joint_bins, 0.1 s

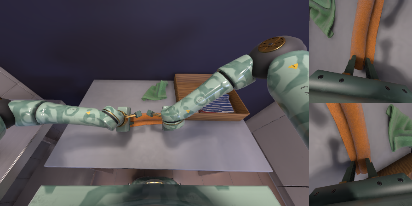R joints 106 10 -134 117 -154 71 17, 436 -59 831, 46 3 -89, 89 0 46, 30. L joints 79 43 -106 125 53 -79 27, 432 126 831, 46 -17 -87, -89 0 -46, 28. Torso joints 310. Base. Head 0 52. Camera 152 0 1338, 62 0 -79, 0 -100 0

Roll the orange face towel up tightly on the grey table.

128 129 129 129 133 127 126 74 129 128 128 129 133 128 127 64 128 128 128 128 128 128
